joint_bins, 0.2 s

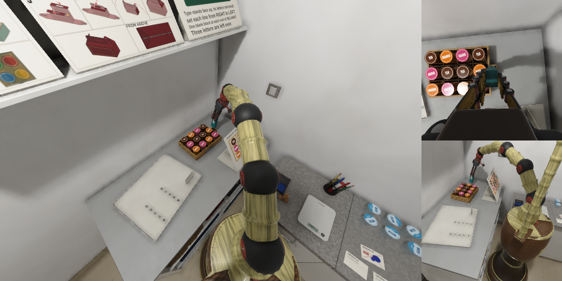R joints 15 47 17 47 17 57 -49, 872 -152 1025, 27 18 -95, 45 -89 -4, 26. Torso joints 263. Base. Camera 57 163 1752, 62 -21 -76, -32 -95 0

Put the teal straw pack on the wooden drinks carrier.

129 134 129 125 129 125 123 31 128 128 128 128
